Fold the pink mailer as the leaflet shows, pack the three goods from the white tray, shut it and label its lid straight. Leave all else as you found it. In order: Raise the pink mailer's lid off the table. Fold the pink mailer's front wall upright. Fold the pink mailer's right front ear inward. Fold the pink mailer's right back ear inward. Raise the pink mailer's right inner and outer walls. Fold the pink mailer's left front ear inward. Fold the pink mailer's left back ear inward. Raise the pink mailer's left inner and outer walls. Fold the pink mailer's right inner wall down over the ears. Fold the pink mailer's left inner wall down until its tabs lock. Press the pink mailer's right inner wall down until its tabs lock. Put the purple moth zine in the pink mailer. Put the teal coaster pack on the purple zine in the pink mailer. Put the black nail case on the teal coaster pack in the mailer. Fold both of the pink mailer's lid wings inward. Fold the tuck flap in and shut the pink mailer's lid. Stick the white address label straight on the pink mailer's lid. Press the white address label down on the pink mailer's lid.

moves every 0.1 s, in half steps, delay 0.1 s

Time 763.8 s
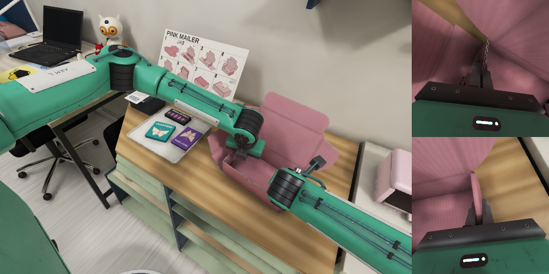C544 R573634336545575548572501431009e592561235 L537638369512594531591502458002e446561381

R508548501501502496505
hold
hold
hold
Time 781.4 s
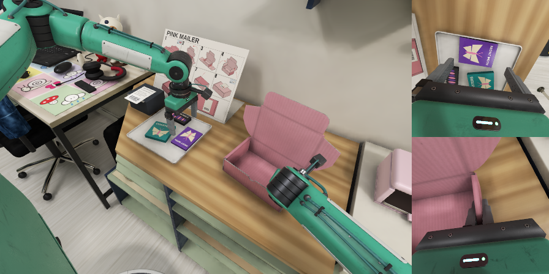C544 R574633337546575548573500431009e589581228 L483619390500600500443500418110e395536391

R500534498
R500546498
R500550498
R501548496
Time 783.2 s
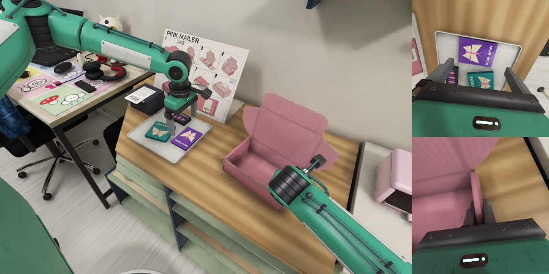C544 R573635337543578546573501431014e589581228 L483619390501600500443501418110e395536392

R504514501
R504506499
R499470494e504488499
R494424489505500493500e511466494
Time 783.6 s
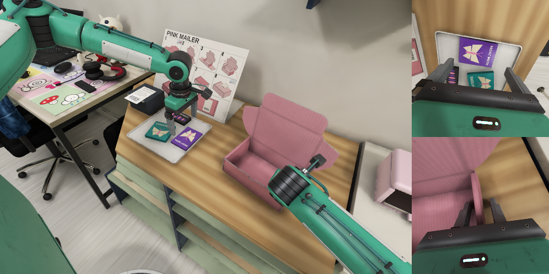C544 R573635337544577546573500431040e589582228 L483619390500600500443500418110e395536391

R496394483503488496500e518446474
R504398476494472501500
R518426472485456506500
R529448470480444509500
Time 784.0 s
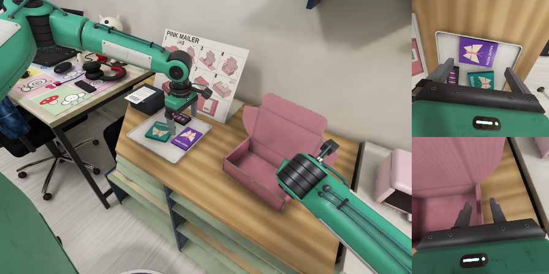C544 R573619334542576549577499436040e592571223 L484619391500600500443500418110e394536391

R533460469480436511500
R531460468480434511500
R530460474484434512500
R531460482488434510496
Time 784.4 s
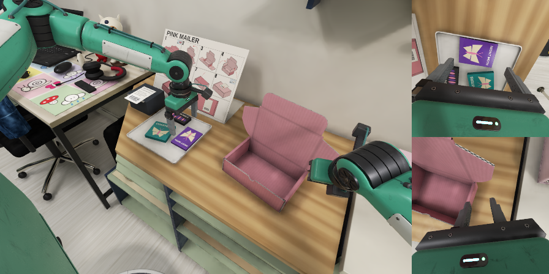C544 R580607327512586549598498479040e594561209 L484619390500600500443500418110e394536391

R529466494497434510500
R529468507505432509500
R528474518513432508500
R526476528521434509500
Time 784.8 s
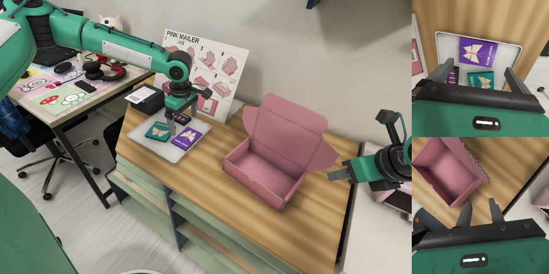C544 R587599326483587546596504528036e594559208 L484619390500600500443500418110e394536391

R523480532523438510500e498516552
R522480530523442508500
R513486518516464504500
R503494507
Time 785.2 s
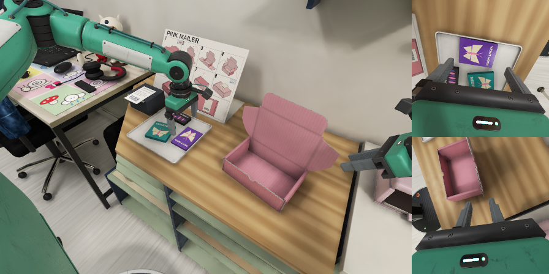C544 R593594332457578545573502568036e594562217 L484619390500600500443500418110e394536391

R498498500502498498500
hold
R498500498
L500506502498502502500
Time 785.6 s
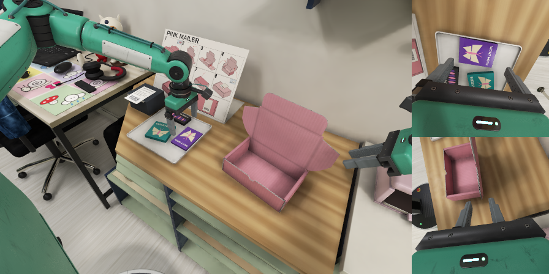C544 R593594333454577544569500573036e594563219 L484619390500600500443500418110e394536391

L504546511491502507500e538520504
L511584520484500512500
L510586516486500510500
L501562506
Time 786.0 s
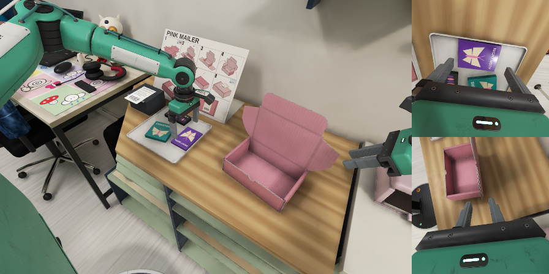C544 R593594333454577544569499573036e594563219 L484625392497600496443494418110e400540392

L493528495
L490508488502500498500
L493506491511500492500
L498510498518500489500
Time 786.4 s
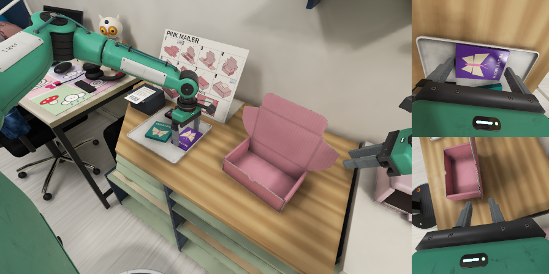C544 R593594333454577544569500573036e594563219 L484637393494599491443489419110e402545393

L498508500513500492500
hold
L498498498500500498500
hold
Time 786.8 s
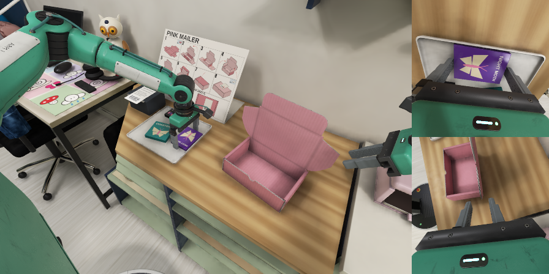C544 R593594333454577544569500573036e594563219 L484639392499600500442500418110e400545393

L498498500500500500460
L500498500500500500460
L500498500500500500460
L498498498500500500490
